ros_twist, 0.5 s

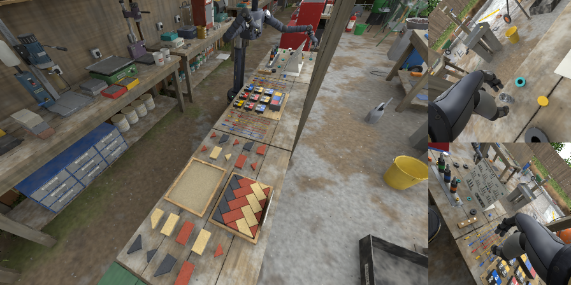R 372 -480 423, 0 1 -100, 71 71 0, 27, tips 15 26 124, 23 68 126, 7 68 125, -10 40 66, -21 39 59. L 652 434 115, 0 -1 -100, -99 12 0, 44, tips 15 -18 125, 24 -76 125, 6 -76 126, -10 -40 66, -21 -38 59. Base. Camera 1362 -2132 959, -49 49 -72, 75 66 -5

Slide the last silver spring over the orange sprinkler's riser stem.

right_twist: {linear: {x: 0.000, y: 0.000, z: 0.000}, angular: {x: 0.00, y: 0.00, z: 0.00}}
right_gripper: {position: 0.027}
right_thumb: {thumb_x: 0.000, thumb_y: 0.000, thumb_z: 0.000}
right_index: {index_x: 0.000, index_y: 0.000, index_z: 0.000}
right_middle: {middle_x: 0.000, middle_y: 0.000, middle_z: 0.000}
right_ring: {ring_x: 0.000, ring_y: 0.000, ring_z: 0.000}
right_little: {little_x: 0.000, little_y: 0.000, little_z: 0.000}
left_twist: {linear: {x: 0.039, y: 0.027, z: -0.017}, angular: {x: 0.00, y: 0.01, z: 0.14}}
left_gripper: {position: 0.044}
left_thumb: {thumb_x: 0.000, thumb_y: 0.000, thumb_z: 0.000}
left_index: {index_x: 0.000, index_y: 0.000, index_z: 0.000}
left_middle: {middle_x: 0.000, middle_y: 0.000, middle_z: 0.000}
left_ring: {ring_x: 0.000, ring_y: 0.000, ring_z: 0.000}
left_little: {little_x: 0.000, little_y: 0.000, little_z: 0.000}
cmd_vel: {linear: {x: 0.000, y: 0.000}, angular: {z: 0.000}}
